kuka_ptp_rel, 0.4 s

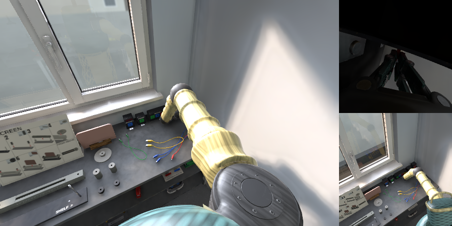R joints 83 35 12 56 -117 -83 59, 701 -850 44, -16 -99 -2, 2 -2 100, 7. Torso joints 748. Camera 110 -60 844, 54 -53 -66, -70 -72 0

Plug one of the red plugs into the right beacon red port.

PTP_REL {A1 -1.06, A2 -0.50, A3 0.28, A4 -2.11, A5 0.46, A6 0.46, A7 -0.36}
GRIP(0.0)
